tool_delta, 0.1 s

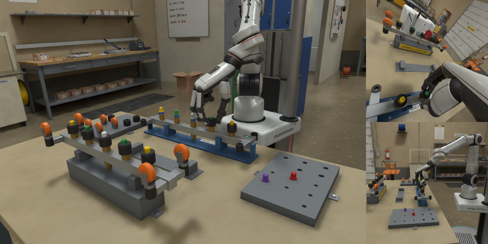R 85 292 843, -1 100 -1, -98 -1 -19, 22, tips 22 43 176, 34 87 177, 8 86 178, -14 61 80, -31 59 72. Base. Camera 402, -2 33 94, 100 5 0

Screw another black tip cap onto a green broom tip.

R501500501500498546485t501514496i499494498m500492497r500500500l501500501 B500500500
